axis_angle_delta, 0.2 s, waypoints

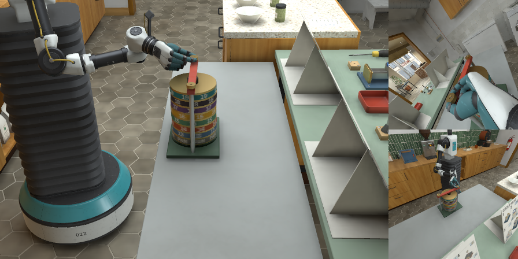R 508 -506 264, 95 -19 -26, -20 -98 0, 10, tips 14 29 124, 15 64 125, 6 44 69, -10 40 61, -20 39 55. Base. Camera 168 -1889 878, 20 82 -54, 97 -25 -2

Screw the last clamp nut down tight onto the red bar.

position: 0.0 0.0 -0.1; rotation: 0.00 0.00 -1.00 7.5; gripper: 0.0; thumb: 0.6 3.9 -1.9; index: 0.8 -3.8 -2.0; middle: 0.0 0.0 -0.3; ring: 0.0 0.0 -0.2; little: 0.0 0.0 -0.2
base: 0.0 0.0 0.0
